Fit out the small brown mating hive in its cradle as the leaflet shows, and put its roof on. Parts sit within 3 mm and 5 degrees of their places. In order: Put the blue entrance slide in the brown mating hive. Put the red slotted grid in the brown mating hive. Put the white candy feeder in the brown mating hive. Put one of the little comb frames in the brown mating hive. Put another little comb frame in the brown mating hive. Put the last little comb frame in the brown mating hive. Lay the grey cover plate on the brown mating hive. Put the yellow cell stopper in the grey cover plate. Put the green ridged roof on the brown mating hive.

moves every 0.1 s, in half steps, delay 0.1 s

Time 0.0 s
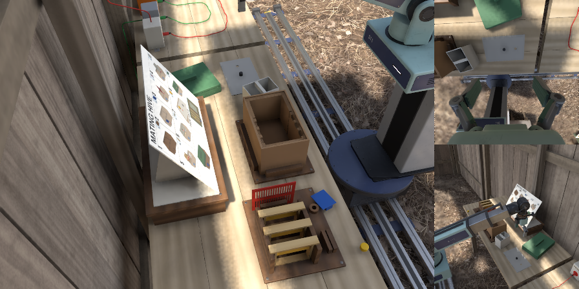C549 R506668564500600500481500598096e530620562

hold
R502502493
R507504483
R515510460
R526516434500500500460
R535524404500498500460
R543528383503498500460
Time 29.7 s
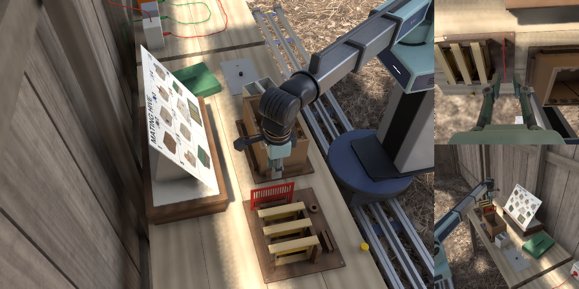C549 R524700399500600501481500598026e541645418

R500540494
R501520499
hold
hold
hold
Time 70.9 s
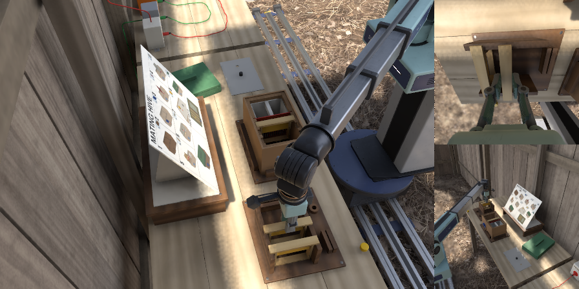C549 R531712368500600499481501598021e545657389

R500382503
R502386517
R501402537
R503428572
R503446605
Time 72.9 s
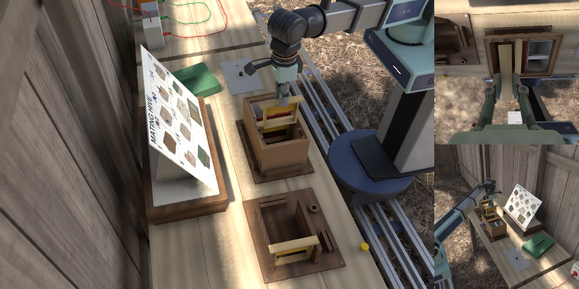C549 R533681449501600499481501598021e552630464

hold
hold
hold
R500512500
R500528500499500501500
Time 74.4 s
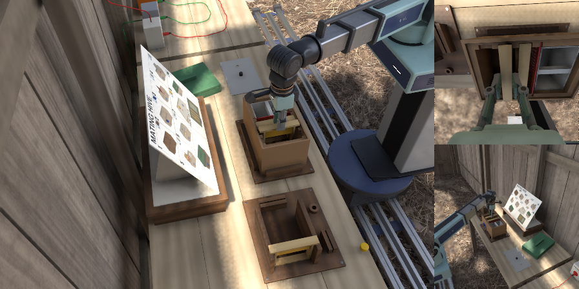C549 R533706449500600499481501598021e553652465

R500502500
R500506500
R500512500
R500516500
R501516501
R500516500
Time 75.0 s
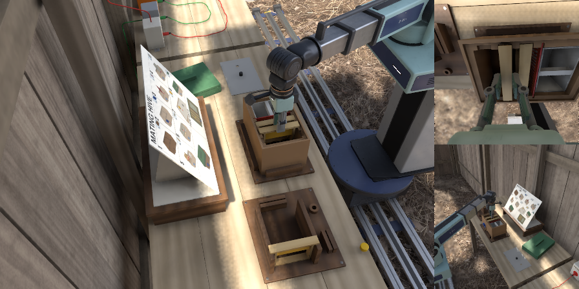C549 R533708449500600499481501598021e553653465

R500510500
R500506500
hold
hold
R500500500500500500510
R500500500500500500504
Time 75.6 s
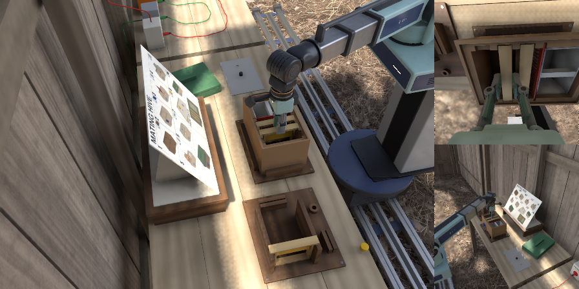C549 R533709449500600499481501598021e553655466

R500494500
R499486501
R499468493
R500448482
R501442453500500500511
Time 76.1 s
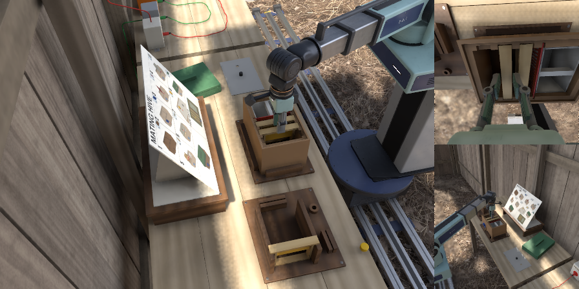C549 R533707449500600499481501598025e552653465

R500454419
R499470385
R501486365
R501496357
R501500354
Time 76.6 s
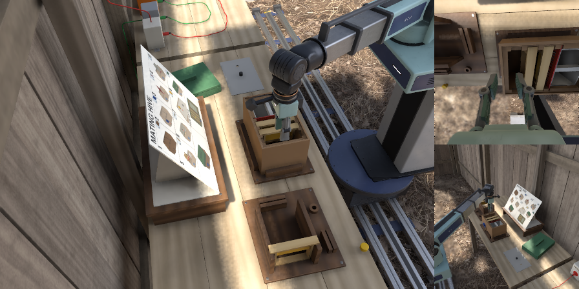C549 R533698431500600499481501598036e551645449

R500502356
R500500356500500500500
R501500357
R501500354
R500500356
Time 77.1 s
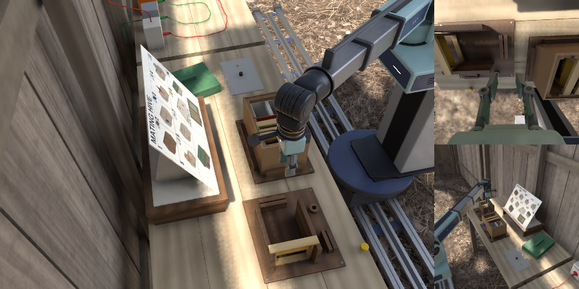C549 R533698399500600500481500598036e549645418

R500502356
R501506357
R501514360500500500500
R501528381
R499548412
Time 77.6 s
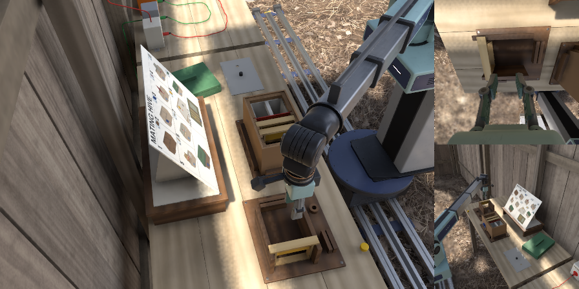C549 R534699367500600500481500598036e548645388

R500554449
R501550477
R500534494
hold
R500504500
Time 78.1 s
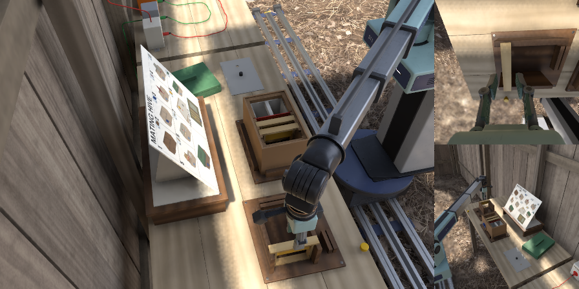C549 R534709355500600500481500598036e547654376

hold
hold
R500508500
R500518500
R500528500
R500534500
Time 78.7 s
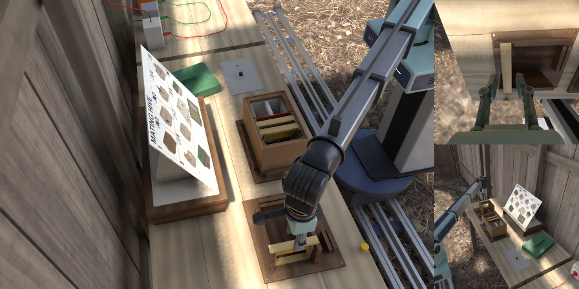C549 R534711355500600500481500598036e547655376

R500530500
R500524500
R500512500
hold
hold
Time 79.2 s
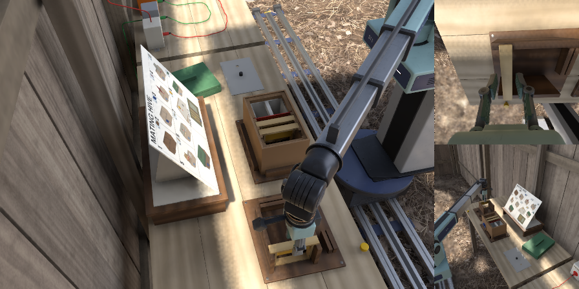C549 R534716355500600500481500598036e547661376

R500500500500500500478
hold
hold
hold
hold
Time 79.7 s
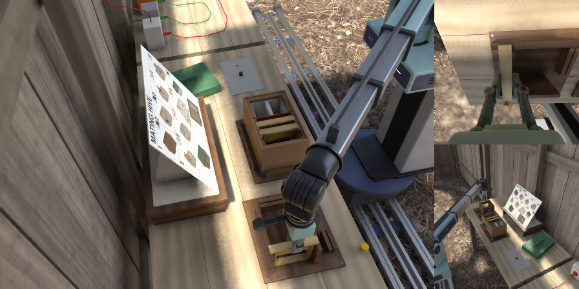C549 R534717355500600500481500598021e547661376

hold
R500500500500500500490
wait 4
R500488500
R500472500
R500444500
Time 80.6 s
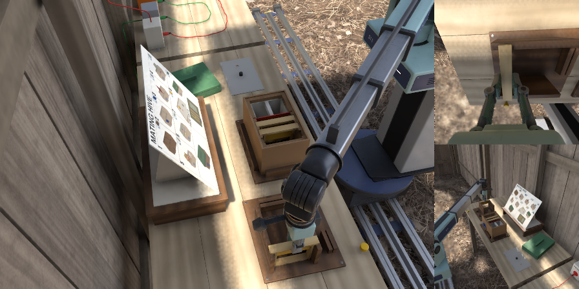C549 R534716355500600500481500598021e547660376

R501418501
R500392500
R500380503
R499386520
R502404544
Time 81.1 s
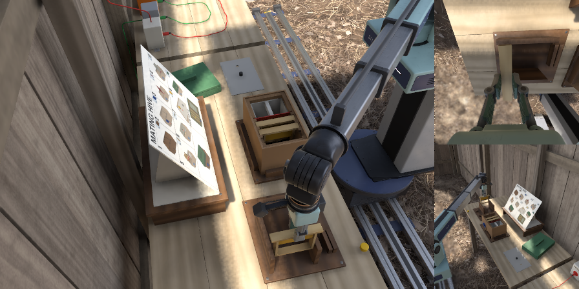C549 R534698355500600500481500598021e547644376

R501430582
R502450613
R504466636
R505474643
R503480647
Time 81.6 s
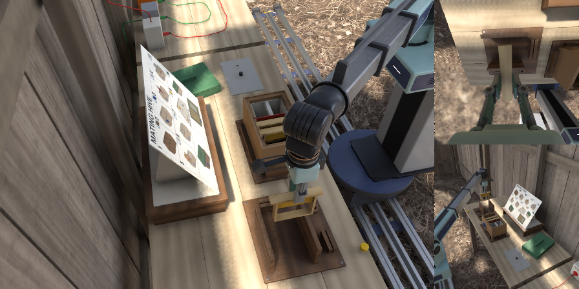C549 R534682374500600500481500598021e548630394

R502480646
R503480647
R503480645
R503480645
R502482646
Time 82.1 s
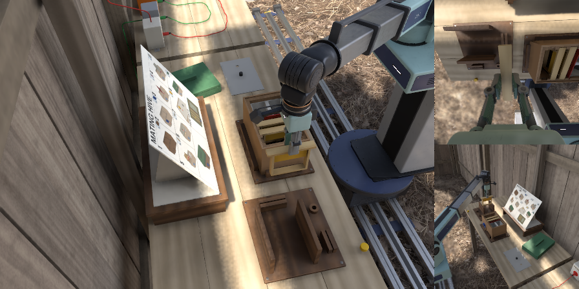C549 R535678406500600499481501598021e550627425

R503490642
R504500633
R503520605
R500540572
R499546535
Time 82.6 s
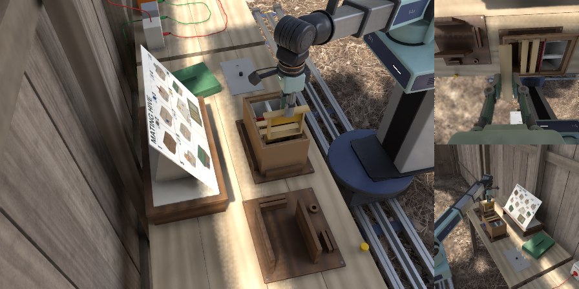C549 R535676436500600499481501598021e553626452

R499538514
R500520503
R500510500
hold
hold
